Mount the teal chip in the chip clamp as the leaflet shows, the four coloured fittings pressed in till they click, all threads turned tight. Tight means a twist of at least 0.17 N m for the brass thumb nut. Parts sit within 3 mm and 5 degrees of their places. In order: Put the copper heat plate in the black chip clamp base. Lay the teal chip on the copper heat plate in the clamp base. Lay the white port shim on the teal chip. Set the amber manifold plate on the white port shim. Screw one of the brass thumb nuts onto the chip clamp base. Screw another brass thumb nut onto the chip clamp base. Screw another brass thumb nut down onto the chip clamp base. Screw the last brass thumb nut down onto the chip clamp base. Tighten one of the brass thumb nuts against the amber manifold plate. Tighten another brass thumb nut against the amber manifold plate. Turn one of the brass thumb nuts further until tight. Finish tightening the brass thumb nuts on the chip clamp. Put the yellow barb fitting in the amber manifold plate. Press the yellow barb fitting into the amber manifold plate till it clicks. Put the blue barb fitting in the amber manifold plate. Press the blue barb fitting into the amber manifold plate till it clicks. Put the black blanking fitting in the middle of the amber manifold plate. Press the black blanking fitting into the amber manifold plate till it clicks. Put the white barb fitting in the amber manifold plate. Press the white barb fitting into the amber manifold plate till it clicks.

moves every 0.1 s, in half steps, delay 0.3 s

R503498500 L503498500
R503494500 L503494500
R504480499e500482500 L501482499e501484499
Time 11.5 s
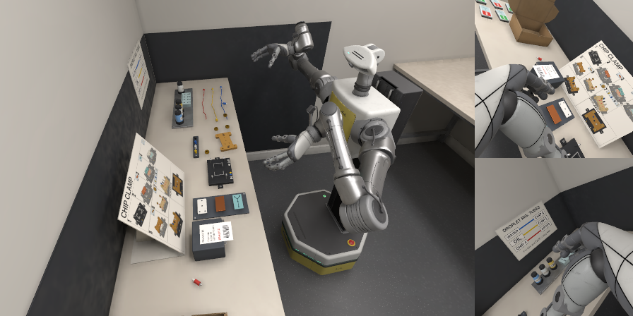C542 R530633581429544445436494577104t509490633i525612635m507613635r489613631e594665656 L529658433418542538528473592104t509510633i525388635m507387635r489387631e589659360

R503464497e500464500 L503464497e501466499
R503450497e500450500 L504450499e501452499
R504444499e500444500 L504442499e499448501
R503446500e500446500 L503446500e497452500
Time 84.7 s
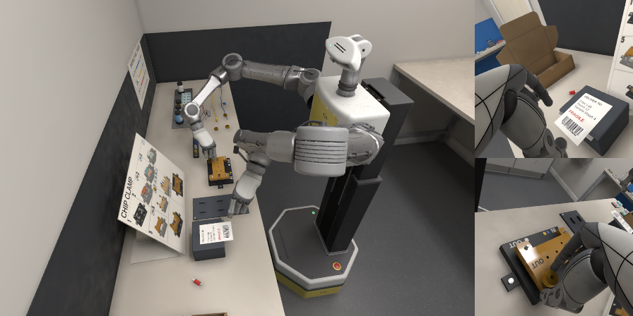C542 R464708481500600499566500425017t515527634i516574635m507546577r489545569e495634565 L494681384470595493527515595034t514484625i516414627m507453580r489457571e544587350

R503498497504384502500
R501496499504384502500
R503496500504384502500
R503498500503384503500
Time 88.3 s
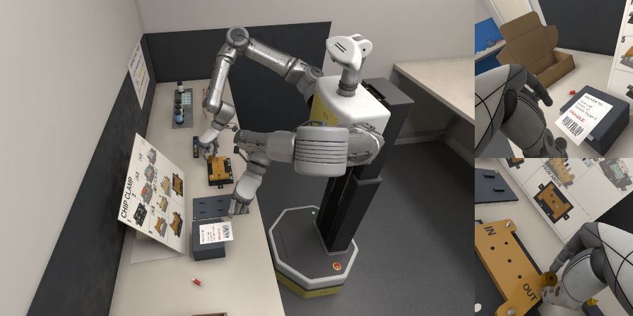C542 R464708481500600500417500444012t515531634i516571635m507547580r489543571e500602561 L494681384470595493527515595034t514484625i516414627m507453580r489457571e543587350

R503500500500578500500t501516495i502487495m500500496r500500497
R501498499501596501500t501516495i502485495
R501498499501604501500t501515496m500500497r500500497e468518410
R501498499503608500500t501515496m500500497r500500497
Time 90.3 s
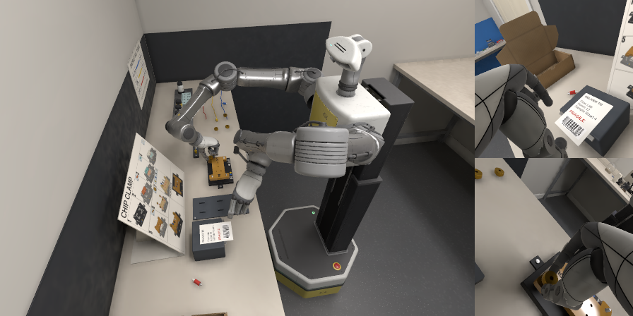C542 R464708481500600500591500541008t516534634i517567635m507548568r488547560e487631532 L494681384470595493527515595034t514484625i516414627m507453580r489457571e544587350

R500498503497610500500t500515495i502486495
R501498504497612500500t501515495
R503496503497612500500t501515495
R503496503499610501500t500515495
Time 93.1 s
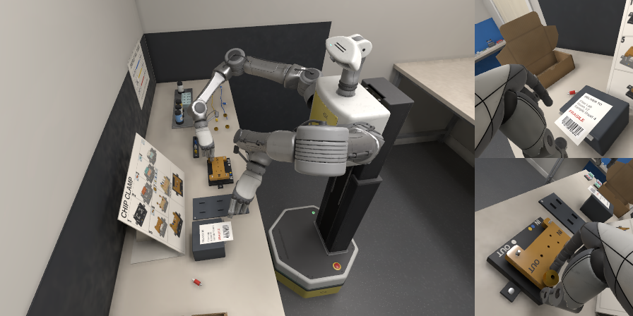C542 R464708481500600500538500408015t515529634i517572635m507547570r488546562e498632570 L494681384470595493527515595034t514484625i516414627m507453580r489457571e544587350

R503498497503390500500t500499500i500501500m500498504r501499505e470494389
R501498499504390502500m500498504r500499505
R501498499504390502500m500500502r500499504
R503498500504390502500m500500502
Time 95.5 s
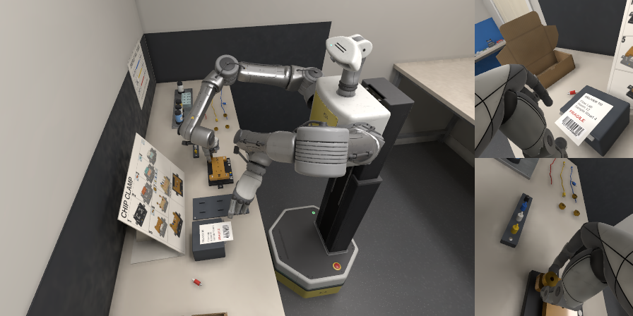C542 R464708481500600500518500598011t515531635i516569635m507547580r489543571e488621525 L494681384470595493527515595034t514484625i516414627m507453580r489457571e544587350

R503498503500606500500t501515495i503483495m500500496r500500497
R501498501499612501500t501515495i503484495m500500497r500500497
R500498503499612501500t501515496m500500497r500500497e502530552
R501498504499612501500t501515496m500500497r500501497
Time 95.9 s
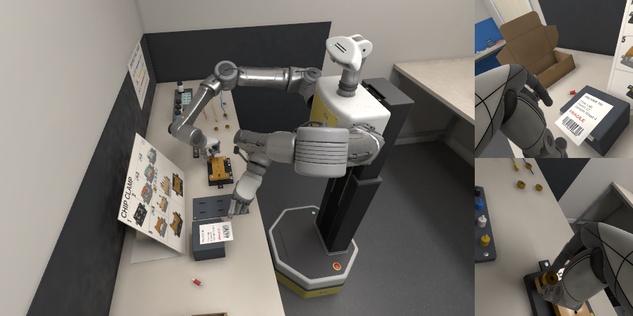C542 R464708481500600500568500573007t516534634i517567635m507547577r489543568e487627527 L494681383470595493527515595034t514484625i516414627m507453580r489457571e544587350

R501498504497612500500t501515496m500500497r500501497
R501498504497612500500t501516495m500500497r500501497
R501498504497612500500t501516495m500500497r500501497
R501498504499612501500t501515495m500500497
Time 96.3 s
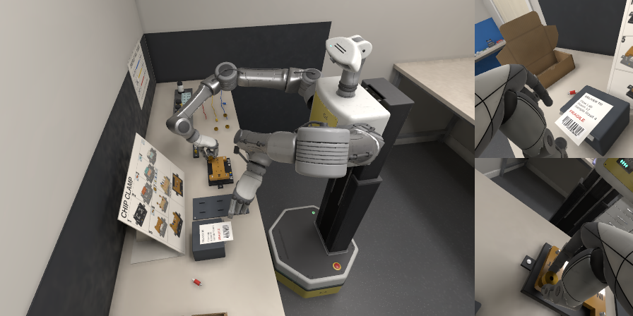C542 R464708481500600501600500502007t516534634i518567635m507547573r489544564e487633538 L494681384470595493527515595034t514484625i516414627m507453580r489457571e544587350

R503498503499610501500t501515495m500501498r500501499
R503498503497596500500t501515496m500501498r500502499
R503498503496574501500t501515496
R503498503497542503500t501515495
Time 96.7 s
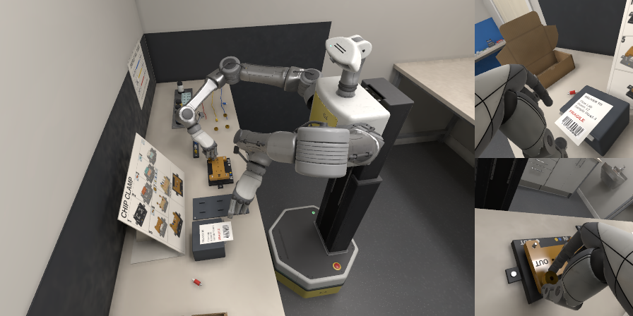C542 R464708481500600501571501430007t516534634i518567635m507547569r489545561e492635557 L494681384470595493527515595034t514484625i516414627m507453580r489457571e544587350

R503498503499516501500t502515495
Rt502515495
Rt502515496
Rt501511497i501488496
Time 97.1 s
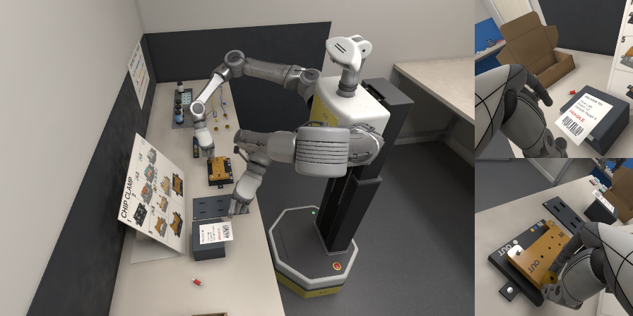C542 R464708481500600500534500406008t516534634i518567635m507548568r489547560e498632570 L494681384470595493527515595034t514484625i516414627m507453580r489457571e544587350

Rt500504499i500496499
Rt500499500i501500500
Ri501500500
R503498500t500499500i501500500
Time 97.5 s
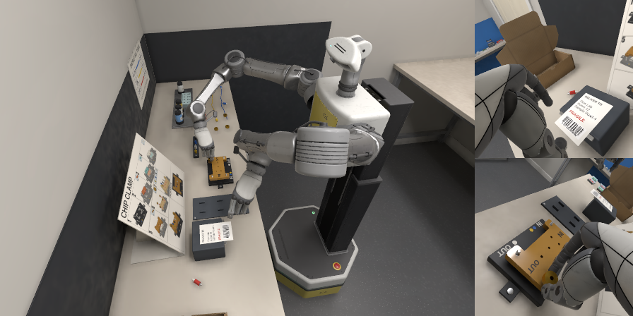C542 R464708481501600500533500406008t516534634i517568635m507548567r489547560e498632571 L494681384470595493527515595034t514484625i516414627m507453580r489457571e544587350

Rt500499500
Rt500497500i500502500
Rt499493500i499507500m500499504r500499503
Ri499508499m500498507r500497507
Ri499504500m499499509r500497507
Rt500498500i499501500m499500507r500498507
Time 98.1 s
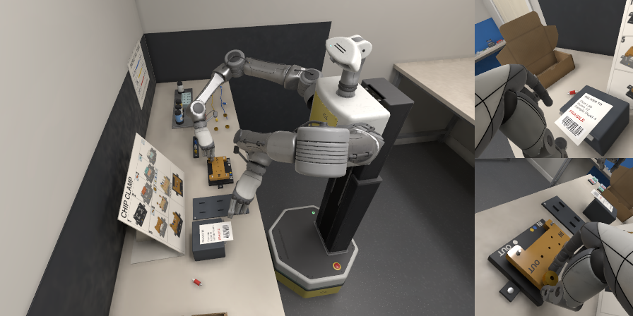C542 R464708481500600500533500406012t515531634i518571636m507548568r489547560e498632571 L494681384470595493527515595034t514484625i516414627m507453580r489457571e544587350

Rm500501505
R503496500r500500503
R503482500m500500502
R503466506500496503500r500500501
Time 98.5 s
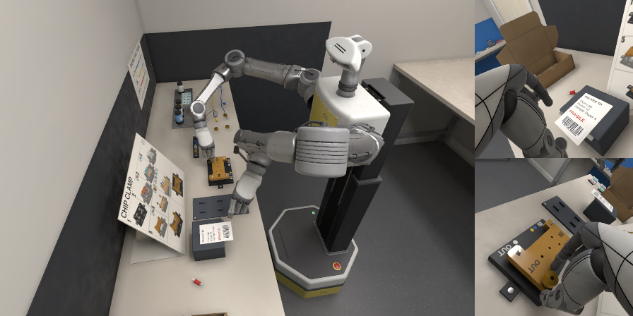C542 R464708481500600500534500406020t514526634i517577635m507547577r489543569e498632571 L494681384470595493527515595034t514484625i516414627m507453580r489457571e544587350

R504458534500472508500e505476506
R506462565501444516500e511476515
R510474589505422520500e513486520
R510484602509410524500e511486515
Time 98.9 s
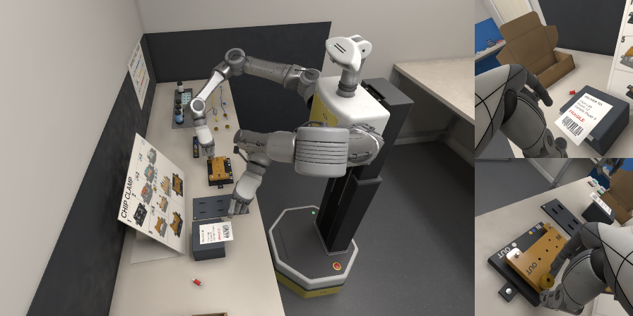C542 R464704482499600500536500407021t514525634i516577635m507547580r489544571e498630571 L494681384470595493527515595034t514484625i516414627m507453580r489457571e544587350

R509492606513406520500
R507494608518406516500
R509498609521404511500
R507502611523404504500
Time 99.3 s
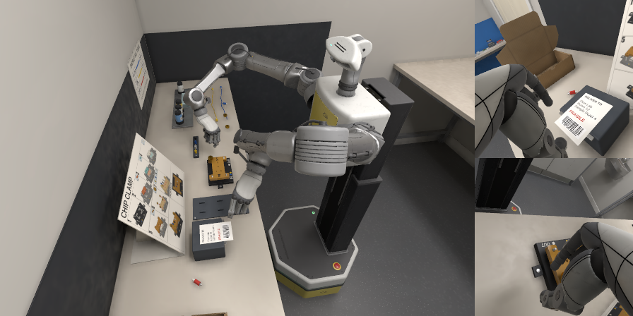C542 R465699500484599498579512440021t514525634i516577635m507547580r489543571e502626576 L494681384470595493527515595034t514484625i516414627m507453580r489457571e544587350

R506506609523404495500
R505510608522406488500
R502512605520408481500e499486493
R502514599518412478500
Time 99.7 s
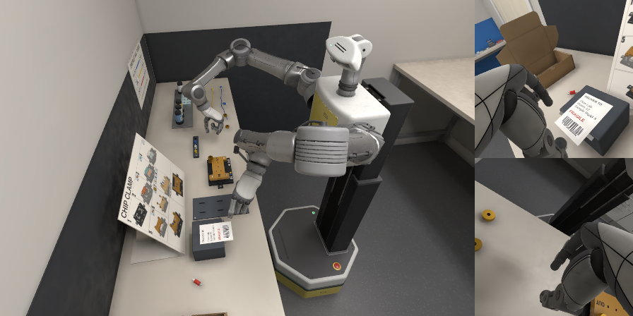C542 R465699523478598497597522505021t514525634i516577635m507547580r489543571e505621579 L494681384470595493527515595034t514484625i516414627m507453580r489457571e544587350

R503512585512424481500
R503510568509440483500
R503506547506458489500
R503502530504474493500
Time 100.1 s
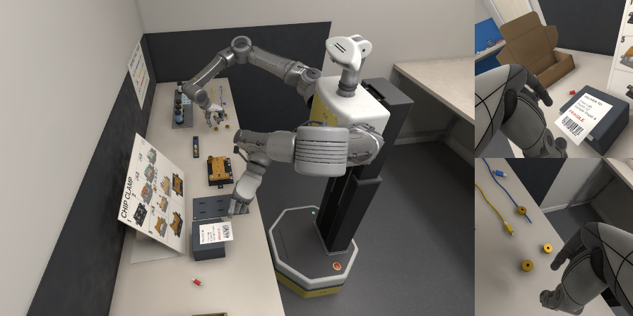C542 R466702541491600497580509559021t514525634i516577635m507547580r489543571e506619580 L494681384470595493527515595034t514484625i516414627m507453580r489457571e544587350

R502500514503488497500
hold
hold
hold
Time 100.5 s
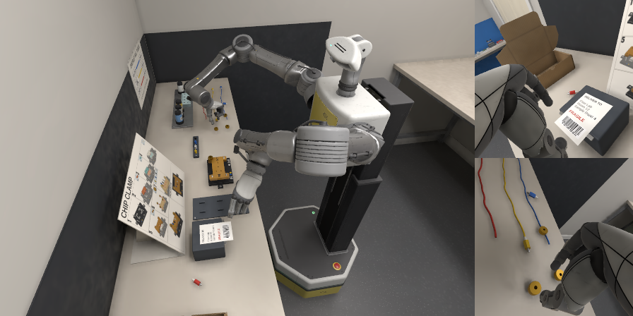C542 R466704553500600500557500582021t514525634i516577635m507547580r489543571e508618582 L494681384470595493527515595034t514484625i516414627m507453580r489457571e544587350

hold
hold
R503498497
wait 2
R501498499
hold
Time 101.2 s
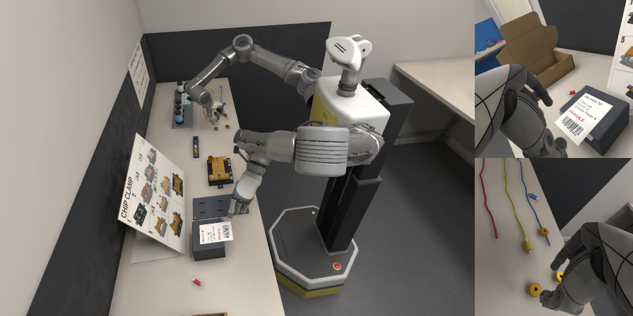C542 R466704553500600500556500583021t514525634i516577635m507547580r489543571e508618582 L494681384470595493527515595034t514484625i516414627m507453580r489457571e544587350

R501502499
R503516500
R503534500
R501550499
R501556499
R503544497
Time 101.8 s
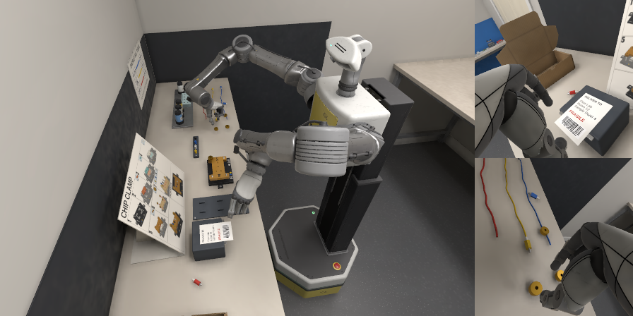C542 R466705553500600500556500583021t514525634i516577635m507547580r489543571e507619582 L494681384470595493527515595034t514484625i516414627m507453580r489457571e544587350

R504528499
R503512500
hold
hold
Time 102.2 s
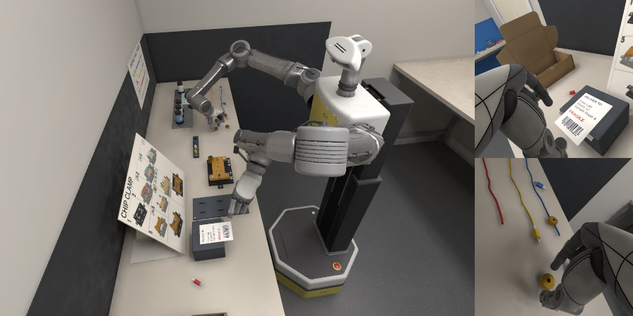C542 R466716552501600500556499583021t514525634i516577635m507547580r489543571e505624581 L494681384470595493527515595034t514484625i516414627m507453580r489457571e544587350

hold
Rt501503500i500496500
Rt501504500i500495500
Ri500495500
Rt501503500i500495500
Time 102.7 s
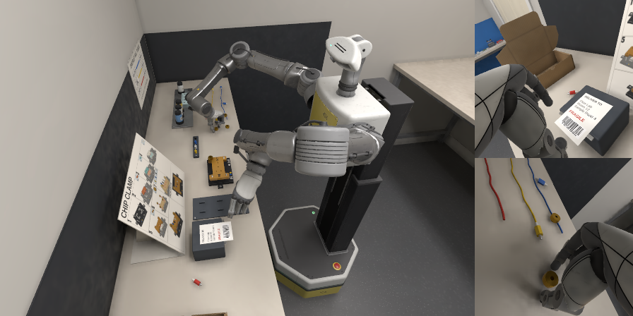C542 R466718552500600500556500583020t514525634i516577635m507547580r489543571e505625580 L494681384470595493527515595034t514484625i516414627m507453580r489457571e544587350

Rt500503500i500495500
Rt500503500i500495500
Rt500503501i500494500
Rt500502500i500496499
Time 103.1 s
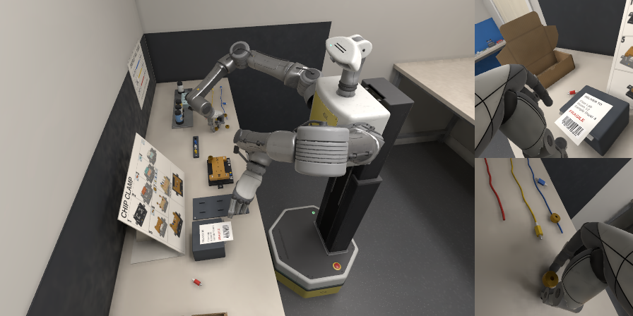C542 R466718552500600500556500583014t515529634i517572636m507547580r489543571e505625580 L494681384470595493527515595034t514484625i516414627m507453580r489457571e544587350

R503498500t500508498i501491497m500500498r500500498
Rt501515495i502485495m500500496r500500497
R503490500t502517494i503484494r500500497
R503472500t502518494i503483494m500500497r500500497
